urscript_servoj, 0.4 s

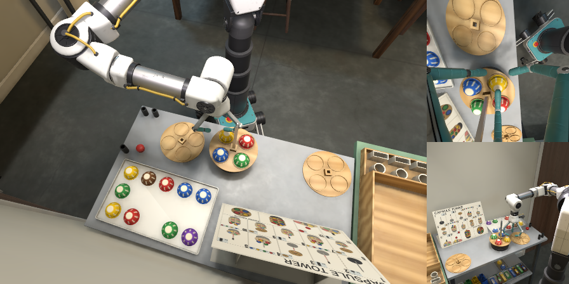R joints 63 62 -80 120 -108 84 129, 371 -214 100, 0 0 -100, -32 95 0, 52, tips 0 -32 173, 28 16 173, -28 16 173. Torso joints 419. Base. Camera 764 -328 879, -40 10 -91, 27 96 -1
servoj([1.1065, 1.0824, -1.3917, 2.0971, -1.8887, 1.4737, 2.2572])
rq_move(180)
set_thumb([0.000, -0.032, 0.173])
set_index([0.028, 0.016, 0.173])
set_middle([-0.028, 0.016, 0.173])
set_torso([0.419])
set_base([0.000, 0.000, 0.0000])

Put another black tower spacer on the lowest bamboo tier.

servoj([1.0616, 1.2733, -1.3656, 2.0677, -1.8482, 1.3871, 2.1891])
set_base([0.000, 0.000, 0.0002])
